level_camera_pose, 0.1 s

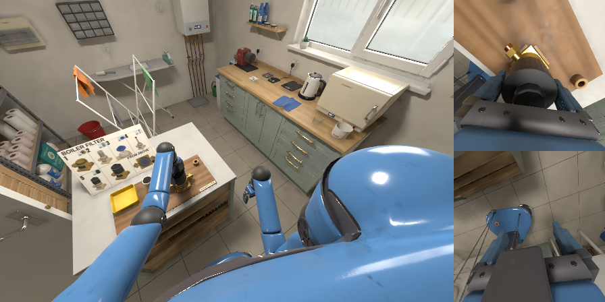R 144 772 337, 0 100 0, 91 0 42, 94. L -281 750 455, 0 100 0, 30 0 95, 94. Base. Camera 874, 0 76 65, 100 0 0
R536693334500600500591500542094 L430687364500600500530500595094 B500500500

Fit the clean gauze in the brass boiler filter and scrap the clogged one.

L430687364500600500560500580054
